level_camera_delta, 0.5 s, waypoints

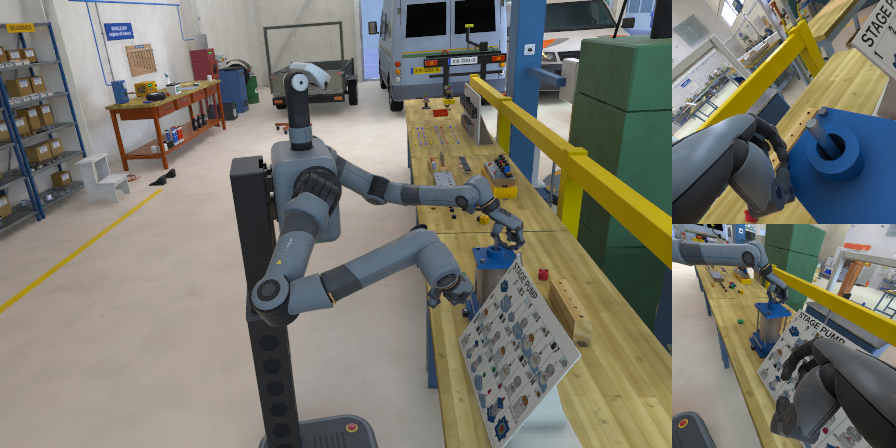R 213 651 1044, -22 91 35, 84 -1 55, 11, tips 17 28 107, 26 65 108, 6 44 75, -13 40 67. L 505 715 1434, 6 100 -4, -87 7 50, 0, tips 17 -34 107, 25 -57 109, 6 -44 70, -13 -40 62. Base. Camera 933, -3 38 92, 100 7 0

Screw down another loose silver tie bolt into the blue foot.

R500500500500500500501t501500500i500500500m500500500r500500500 L500500499500529500499t504478487i498522484m500500494r500499495
